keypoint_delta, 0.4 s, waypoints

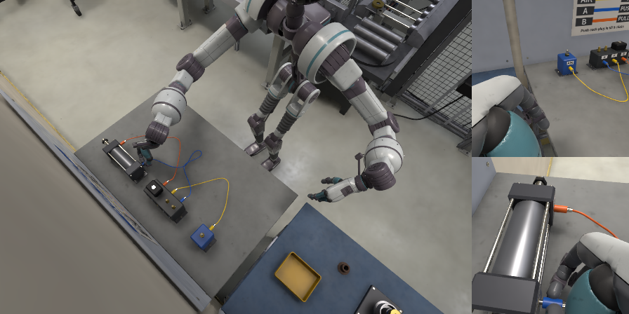R -395 1221 548, -8 84 -54, -57 40 71, 0, tips 22 44 132, 28 70 136, 9 56 79. L 406 1074 379, -36 86 36, 71 0 70, 50, tips 21 -10 153, 22 -106 154, 8 -55 93. Base. Camera 2110, 4 90 44, 100 -5 0

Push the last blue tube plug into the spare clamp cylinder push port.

R493503492499500501499500502t506520489i502481488m500500499 L499501499496500497503501503t500500500i499500500m500500500 B500500500
